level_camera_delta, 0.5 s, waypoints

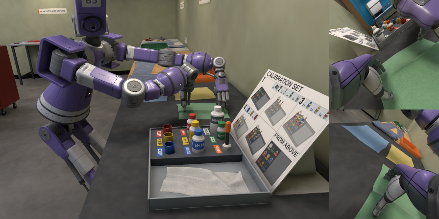R 87 447 1205, 0 100 -6, 1 6 100, 92, tips 15 -8 124, 21 96 125, 4 101 125, -12 101 122. L 270 447 1216, 0 100 -7, 0 7 100, 63, tips 15 -8 125, 21 -86 125, 4 -86 125, -12 -86 122. Base. Camera 480, -1 36 93, 100 3 0

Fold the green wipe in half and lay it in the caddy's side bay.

R500499511503500500473t500513501i500489500m500486500r500485500 L499496503503500500492t500494500i500507500m500505500r500505500 B500500500
